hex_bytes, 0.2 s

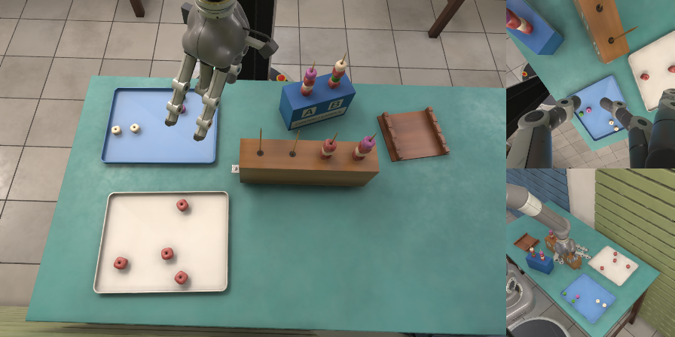R -54 510 381, -2 100 -5, -51 -5 -86, 33, tips 0 -29 176, 30 122 159, 0 27 178, -30 124 157. Base. Camera 1512, 1 93 37, 100 -1 0

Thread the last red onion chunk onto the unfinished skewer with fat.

62B80D94A80680190FC85800800800800800800800800800800800800800800800
